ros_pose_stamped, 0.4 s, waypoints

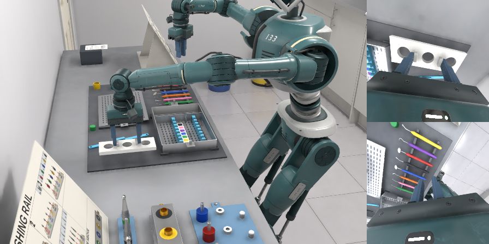R 363 -362 172, 0 0 -100, -78 -62 0, 20. L 635 189 79, 0 0 -100, 100 1 0, 67. Base. Camera 660 1443 785, -15 -88 -46, -99 17 -1
right_pose: {position: {x: 0.3629, y: -0.3618, z: 0.1724}, orientation: {x: -0.901, y: 0.435, z: -0.001, w: 0.001}}
right_gripper: {position: 0.0203}
left_pose: {position: {x: 0.6346, y: 0.1891, z: 0.0790}, orientation: {x: 0.703, y: 0.711, z: -0.001, w: 0.001}}
left_gripper: {position: 0.0672}
base: {forward: 0.0000, left: 0.0000, turn_left: 0.000}

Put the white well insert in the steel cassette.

right_pose: {position: {x: 0.3627, y: -0.3619, z: 0.1723}, orientation: {x: -0.901, y: 0.435, z: -0.001, w: 0.001}}
left_pose: {position: {x: 0.5813, y: 0.1194, z: 0.1065}, orientation: {x: 0.703, y: 0.711, z: -0.002, w: 0.000}}
left_gripper: {position: 0.0584}
